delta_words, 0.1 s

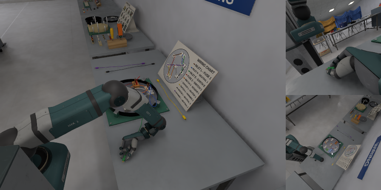R -87 756 434, -29 46 -84, -94 0 33, 1, tips 17 35 124, 16 58 125, 6 44 66. Base. Camera 766, 0 65 76, 100 0 0

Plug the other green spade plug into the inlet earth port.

R up 15 away 3 tipaway 0 close 1t500514496i502487496m500500498 B500500500
